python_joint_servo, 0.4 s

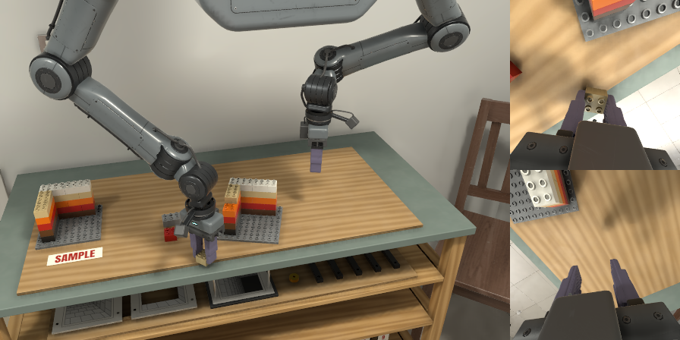R joints 22 45 -80 115 -62 -57 72, 183 -169 152, 0 0 -100, 92 -38 0, 47. L joints 28 34 -126 98 -9 -54 76, 39 169 30, 0 0 -100, -76 -64 0, 31. Torso joints 698. Base. Camera -861 287 787, 83 -23 -50, -27 -96 -1
right.servo_j([0.384, 0.786, -1.401, 2.004, -1.076, -0.996, 1.255])
right.gripper.move(0.047)
left.servo_j([0.491, 0.599, -2.191, 1.702, -0.155, -0.947, 1.330])
left.gripper.move(0.031)
torso.move(0.698)
base.move(0.000, 0.000, 0.000)

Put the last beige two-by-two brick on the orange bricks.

right.servo_j([0.385, 0.786, -1.400, 2.006, -1.081, -0.997, 1.260])
left.servo_j([0.511, 0.617, -2.194, 1.756, -0.176, -0.975, 1.345])
left.gripper.move(0.000)
